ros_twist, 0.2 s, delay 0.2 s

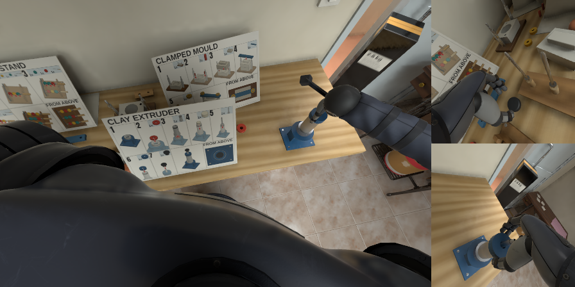R 540 -221 199, 0 0 -100, 89 -46 0, 56, tips 14 11 124, 23 83 125, 6 82 125, -10 43 56, -22 42 51. L 133 679 69, 0 0 -100, -99 16 0, 45, tips 15 -17 125, 23 -77 126, 6 -77 125, -10 -40 66, -22 -39 59. Base. Head 18 68. Camera 105 18 759, 36 12 -93, 31 -95 0

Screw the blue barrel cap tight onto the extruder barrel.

right_twist: {linear: {x: -0.002, y: 0.002, z: -0.003}, angular: {x: 0.00, y: 0.02, z: 1.93}}
right_gripper: {position: 0.061}
right_thumb: {thumb_x: -0.001, thumb_y: 0.007, thumb_z: 0.000}
right_index: {index_x: 0.005, index_y: -0.002, index_z: 0.000}
right_middle: {middle_x: 0.000, middle_y: 0.000, middle_z: 0.000}
right_ring: {ring_x: 0.001, ring_y: -0.001, ring_z: -0.003}
right_little: {little_x: -0.001, little_y: -0.005, little_z: 0.013}
left_twist: {linear: {x: 0.000, y: 0.000, z: 0.000}, angular: {x: 0.00, y: 0.00, z: 0.00}}
left_gripper: {position: 0.045}
left_thumb: {thumb_x: 0.000, thumb_y: 0.000, thumb_z: 0.000}
left_index: {index_x: 0.000, index_y: 0.000, index_z: 0.000}
left_middle: {middle_x: 0.000, middle_y: 0.000, middle_z: 0.000}
left_ring: {ring_x: 0.000, ring_y: 0.000, ring_z: 0.000}
left_little: {little_x: 0.000, little_y: 0.000, little_z: 0.000}
cmd_vel: {linear: {x: 0.000, y: 0.000}, angular: {z: 0.00}}
head: {pan: 0.00, tilt: 0.00}
